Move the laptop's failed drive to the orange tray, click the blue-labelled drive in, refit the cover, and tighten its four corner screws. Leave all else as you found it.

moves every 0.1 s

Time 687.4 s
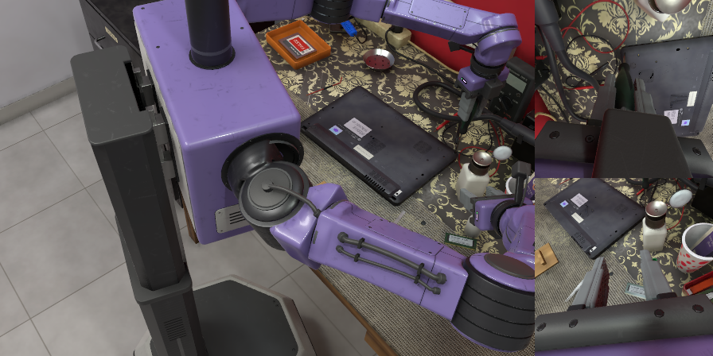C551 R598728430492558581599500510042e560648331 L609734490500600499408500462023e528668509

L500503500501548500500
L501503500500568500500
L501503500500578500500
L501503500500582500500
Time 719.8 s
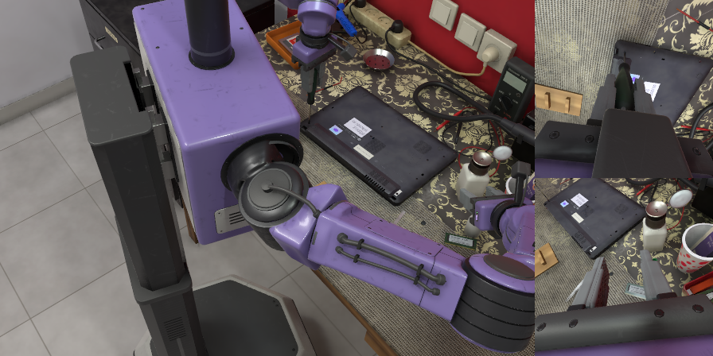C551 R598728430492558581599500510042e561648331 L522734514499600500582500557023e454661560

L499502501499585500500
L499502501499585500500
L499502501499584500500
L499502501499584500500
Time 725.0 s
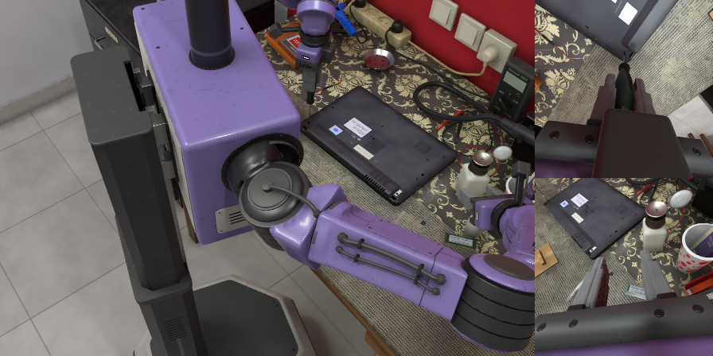C551 R598728430492558581599500510042e560648331 L522734515500600499458499409023e452663560

L501502500500569500500e501502500
L501502500500579500500
L501502500500583500500
L501502500500584500500
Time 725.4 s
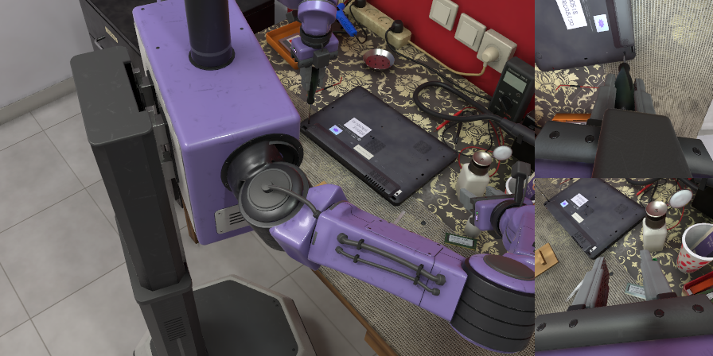C551 R598728430492558581599500510042e560648331 L522734515499600500404499473023e453663560

L500502500499584500500
L500502500499584500500
L500502500499585500500
L500502499499585500500
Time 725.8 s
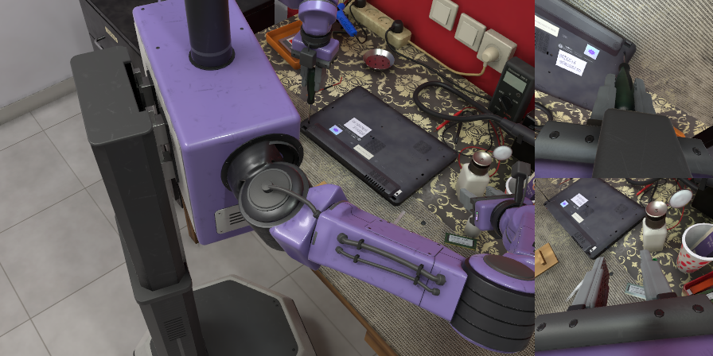C551 R598728430492558581599500510042e560648331 L522734515499600500419500558023e453663560

L500502499500585500500
L500502499500585500500e500502500
L499502500499585500500
L499502500499585500500
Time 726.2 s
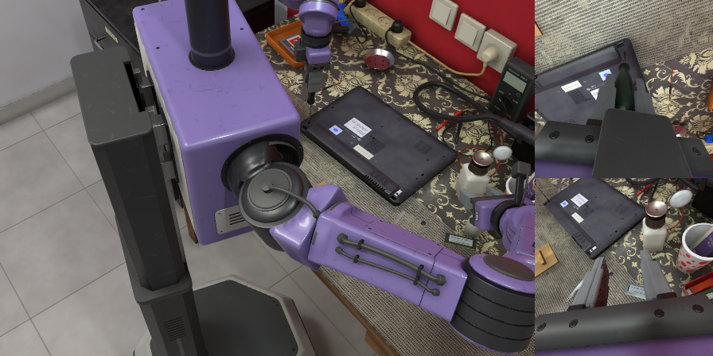C551 R598728430492558581599500510042e560648331 L522734515499600500484500599023e454663560

L499502500499584500500
L499502500499584500500
L499502500500585500500
L499502500500585500500
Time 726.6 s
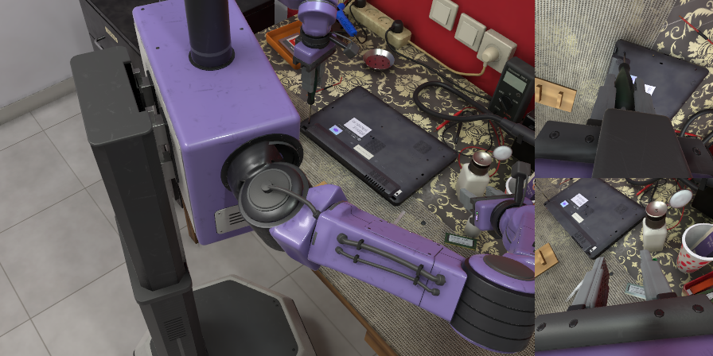C551 R598728430492558581599500510042e560648331 L522734514499600500575500566023e454662560

L499502500500585500500
L499502501499585500500
L499502501499585500500
L499502501499585500500
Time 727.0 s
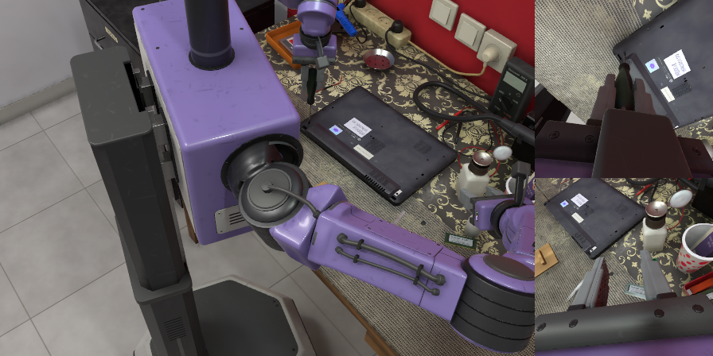C551 R598728430492558581599500510042e560648331 L522734515500600500598500483023e454661560

L499502501500585500500e498501499
L499502501500585500500
L500502501500584500500
L500502501500580500500
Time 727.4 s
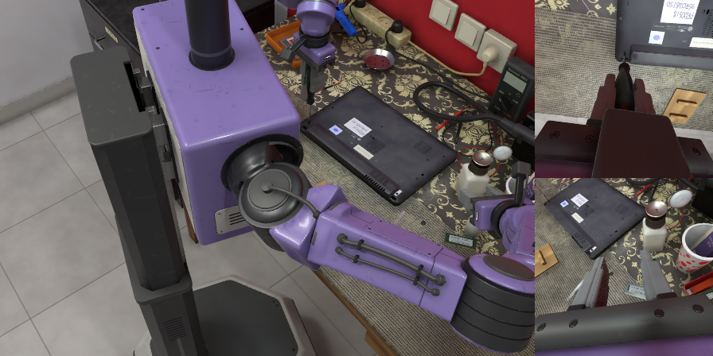C551 R598728430492558581599500510042e560648331 L522734515500600500557500418023e453661560

L500502501500560500500
L500502501500536500500
hold
hold
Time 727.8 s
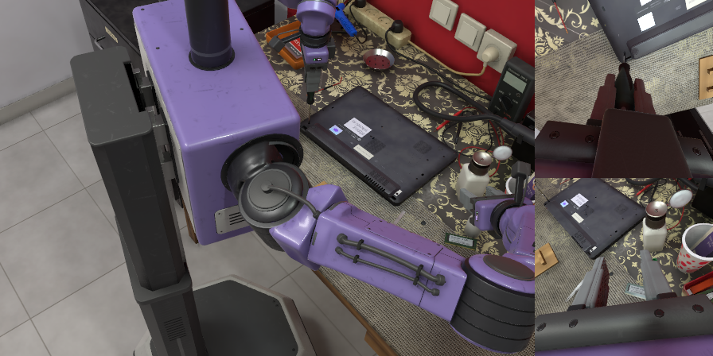C551 R598728430492558581599500510042e560648331 L522734515500600500509500400023e453660560

hold
hold
hold
hold
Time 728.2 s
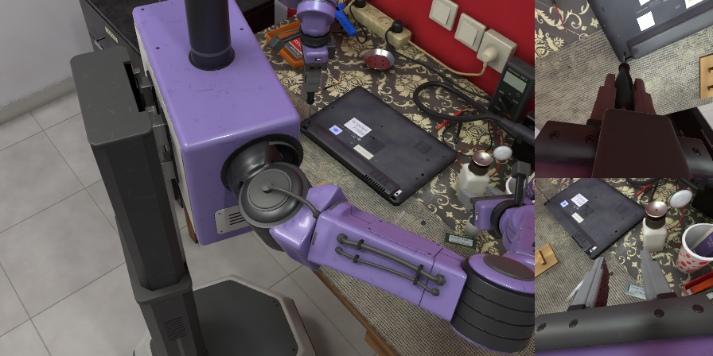C551 R598728430492558581599500510042e560648331 L522734515500600500508500400023e453660560

hold
hold
hold
hold
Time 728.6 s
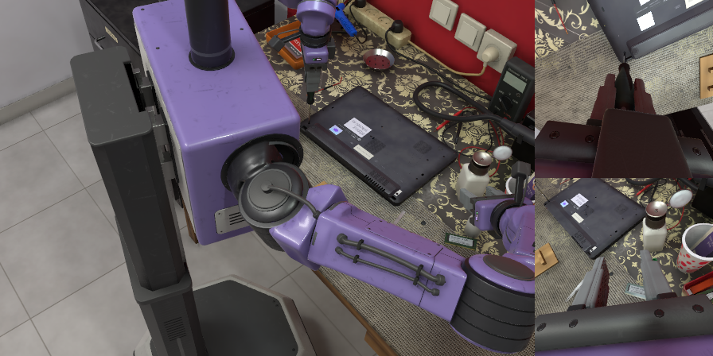C551 R598728430492558581599500510042e560648331 L522734515500600500508500400023e453660560

L500499500
L500497500500496500500
L500496500500475500500
L500496500500451500500
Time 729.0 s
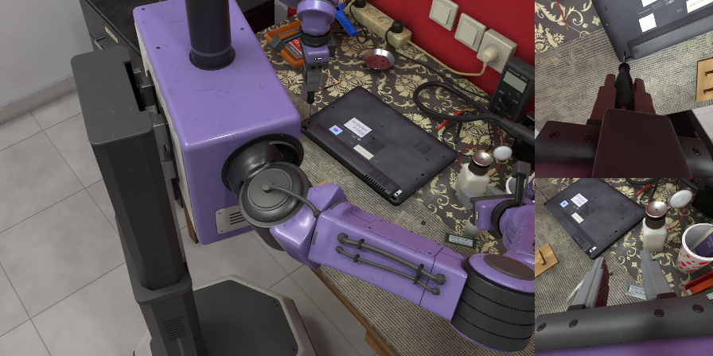C551 R598728430492558581599500510042e560648331 L522733515500600500520500402023e453660560

L500498499500431500500
L500499499500421500500
L500500499500418500500
L500500499500417500500
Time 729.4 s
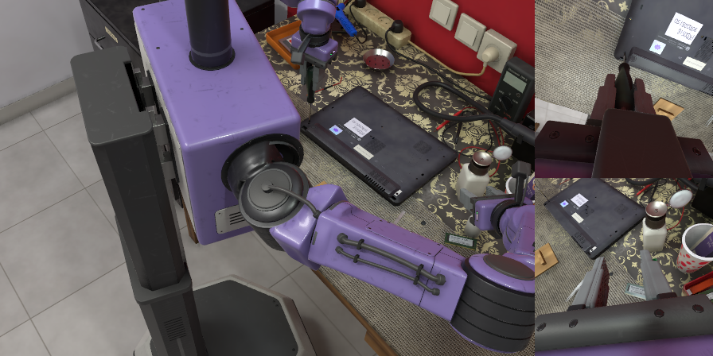C551 R598728430492558581599500510042e560648331 L522733515500600500585500447023e453660560

L500500499500416500500e499504499
L500500499500416500500
L501500500500416500500
L501499500500416500500
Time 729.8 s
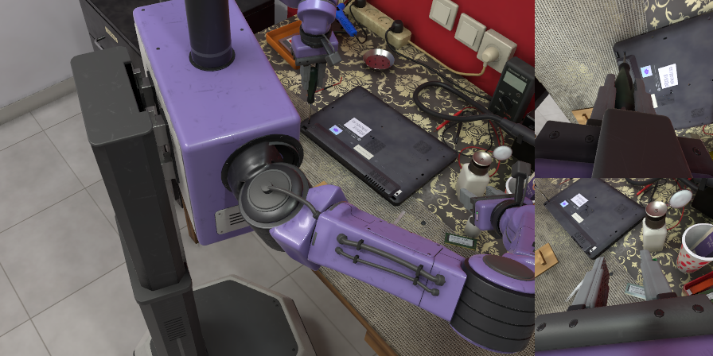C551 R598728430492558581599500510042e560649331 L522733515499600500594501533023e453661560

L501500500500416500500
L501500500500415500500
L501500500500415500500
L501499501501415500500
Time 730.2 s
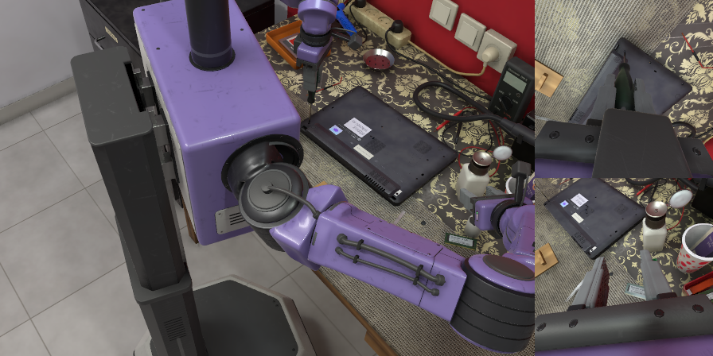C551 R598728430492558581599500510042e560649331 L522733515500600499533501594023e453661560

L500499501501416501500e499504499
L500500501500416501500
L500500500500416500500
L500500501500416500500
